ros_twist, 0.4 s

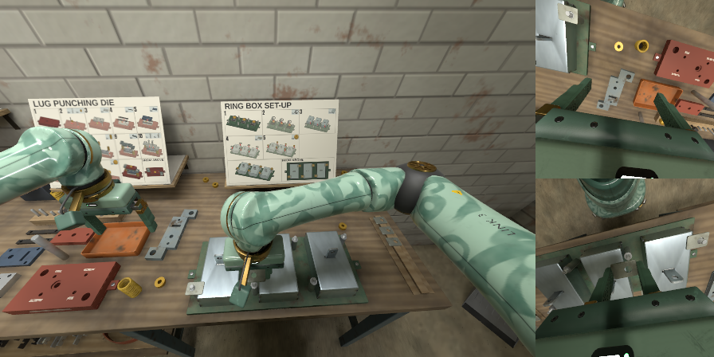R 313 13 133, 0 0 -100, -1 100 0, 41. L 407 319 198, -1 1 -100, -1 100 1, 110. Base. Camera 138 -4 570, 76 -4 -65, -5 -100 0

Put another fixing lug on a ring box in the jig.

right_twist: {linear: {x: 0.001, y: 0.003, z: -0.048}, angular: {x: 0.00, y: 0.00, z: 0.00}}
right_gripper: {position: 0.031}
left_twist: {linear: {x: 0.000, y: 0.000, z: 0.000}, angular: {x: 0.00, y: 0.00, z: 0.00}}
left_gripper: {position: 0.110}
cmd_vel: {linear: {x: 0.000, y: 0.000}, angular: {z: 0.000}}
